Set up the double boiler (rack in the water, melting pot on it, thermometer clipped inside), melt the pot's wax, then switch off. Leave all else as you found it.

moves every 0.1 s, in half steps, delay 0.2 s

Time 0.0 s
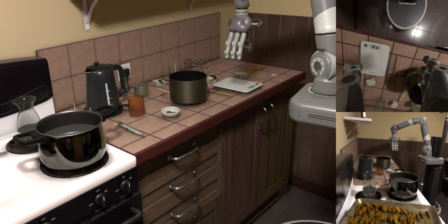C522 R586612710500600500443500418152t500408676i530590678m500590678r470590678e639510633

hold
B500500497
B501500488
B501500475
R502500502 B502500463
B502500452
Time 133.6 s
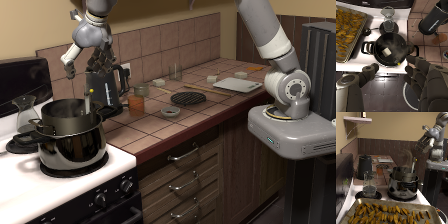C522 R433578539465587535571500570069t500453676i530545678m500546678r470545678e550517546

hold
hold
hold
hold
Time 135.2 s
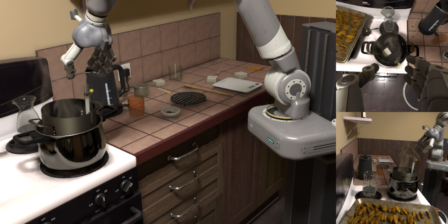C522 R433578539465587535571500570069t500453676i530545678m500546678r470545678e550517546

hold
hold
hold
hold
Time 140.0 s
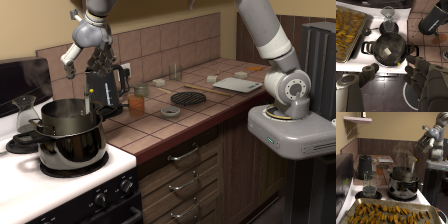C522 R433578539465587535571500570069t500453676i530545678m500546678r470545678e550517546

hold
hold
hold
hold
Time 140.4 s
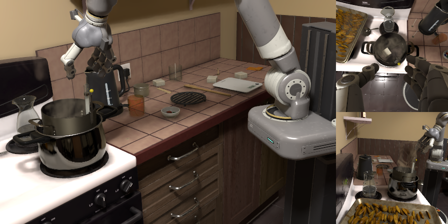C522 R433578539465587535571500570069t500453676i530545678m500546678r470545678e550517546

hold
hold
hold
hold
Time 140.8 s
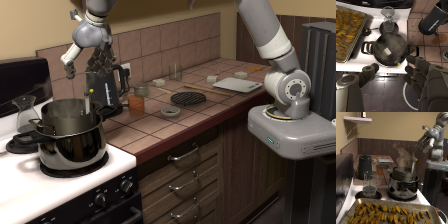C522 R433578539465587535571500570069t500453676i530545678m500546678r470545678e550517546

hold
hold
hold
hold
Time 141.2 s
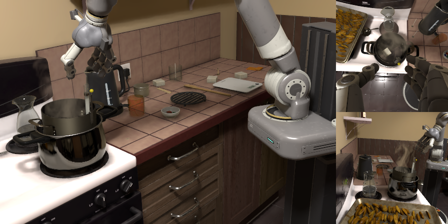C522 R433578539465587535571500570069t500453676i530545678m500546678r470545678e550517546

hold
hold
hold
hold
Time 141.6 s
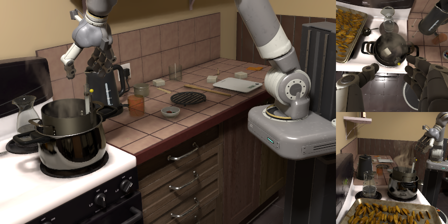C522 R433578539465587535571500570069t500453676i530545678m500546678r470545678e550517546

hold
hold
hold
hold
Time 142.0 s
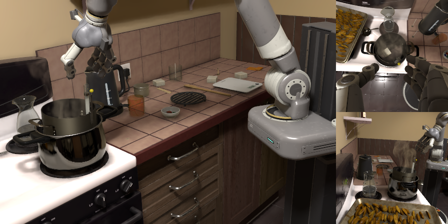C522 R433578539465587535571500570069t500453676i530545678m500546678r470545678e550517546

hold
hold
hold
hold
